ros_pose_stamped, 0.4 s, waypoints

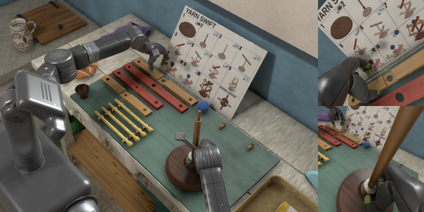R 498 -108 77, -10 38 -92, 97 24 -1, 33, tips 15 13 110, 15 80 110, 7 43 74, -10 40 65, -21 38 59. L 734 320 72, 0 0 -100, -100 2 0, 44, tips 15 -17 124, 24 -77 125, 7 -76 125, -10 -40 66, -21 -39 59. Base. Camera -108 -576 1119, 48 50 -72, 73 -69 0
right_pose: {position: {x: 0.4979, y: -0.1076, z: 0.0765}, orientation: {x: -0.606, y: -0.770, z: -0.121, w: 0.159}}
right_gripper: {position: 0.0334}
right_thumb: {thumb_x: 0.0153, thumb_y: 0.0134, thumb_z: 0.1095}
right_index: {index_x: 0.0152, index_y: 0.0802, index_z: 0.1103}
right_middle: {middle_x: 0.0066, middle_y: 0.0432, middle_z: 0.0741}
right_ring: {ring_x: -0.0097, ring_y: 0.0398, ring_z: 0.0655}
right_little: {little_x: -0.0212, little_y: 0.0384, little_z: 0.0592}
left_pose: {position: {x: 0.7338, y: 0.3203, z: 0.0725}, orientation: {x: 0.700, y: -0.714, z: 0.001, w: 0.002}}
left_gripper: {position: 0.0440}
left_thumb: {thumb_x: 0.0149, thumb_y: -0.0174, thumb_z: 0.1242}
left_index: {index_x: 0.0237, index_y: -0.0765, index_z: 0.1253}
left_middle: {middle_x: 0.0066, middle_y: -0.0763, middle_z: 0.1251}
left_ring: {ring_x: -0.0098, ring_y: -0.0398, ring_z: 0.0659}
left_little: {little_x: -0.0208, little_y: -0.0389, little_z: 0.0594}
base: {forward: 0.0000, left: 0.0000, turn_left: 0.000}

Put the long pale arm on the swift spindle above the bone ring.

right_pose: {position: {x: 0.5143, y: -0.1557, z: 0.1076}, orientation: {x: -0.606, y: -0.770, z: -0.121, w: 0.159}}
right_gripper: {position: 0.0335}
right_thumb: {thumb_x: 0.0147, thumb_y: 0.0126, thumb_z: 0.1099}
right_index: {index_x: 0.0159, index_y: 0.0806, index_z: 0.1107}
right_middle: {middle_x: 0.0066, middle_y: 0.0440, middle_z: 0.0734}
right_ring: {ring_x: -0.0097, ring_y: 0.0399, ring_z: 0.0655}
right_little: {little_x: -0.0212, little_y: 0.0394, little_z: 0.0600}
left_pose: {position: {x: 0.7344, y: 0.3203, z: 0.0473}, orientation: {x: 0.700, y: -0.714, z: 0.001, w: 0.002}}
left_thumb: {thumb_x: 0.0150, thumb_y: -0.0171, thumb_z: 0.1243}
left_index: {index_x: 0.0237, index_y: -0.0768, index_z: 0.1253}
left_ring: {ring_x: -0.0098, ring_y: -0.0398, ring_z: 0.0658}
left_little: {little_x: -0.0205, little_y: -0.0389, little_z: 0.0596}
base: {forward: -0.0001, left: -0.0001, turn_left: 0.000}
